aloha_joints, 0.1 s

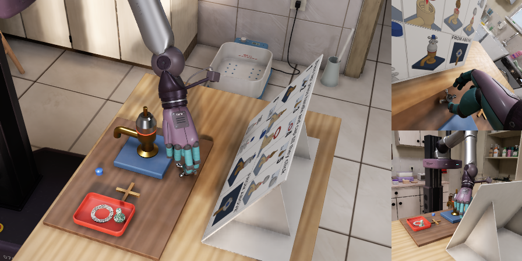R joints 3 76 -28 69 -9 13 63, 649 -275 62, 0 0 -100, 51 -86 0, 40, tips 15 19 124, 24 74 125, 6 75 125, -10 40 66, -22 39 60. Torso joints 863. Camera 860 -1102 946, -17 72 -68, 97 25 2
[0.061, 1.334, -0.489, 1.209, -0.161, 0.227, 1.101, 0.42, 0.015, 0.019, 0.124, 0.024, 0.074, 0.125, 0.006, 0.075, 0.125, -0.010, 0.040, 0.066, -0.022, 0.039, 0.060, 0.863]

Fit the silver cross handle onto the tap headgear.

[0.056, 1.347, -0.497, 1.201, -0.153, 0.233, 1.114, 0.42, 0.015, 0.020, 0.125, 0.024, 0.075, 0.125, 0.006, 0.075, 0.125, -0.010, 0.040, 0.066, -0.021, 0.039, 0.060, 0.863]
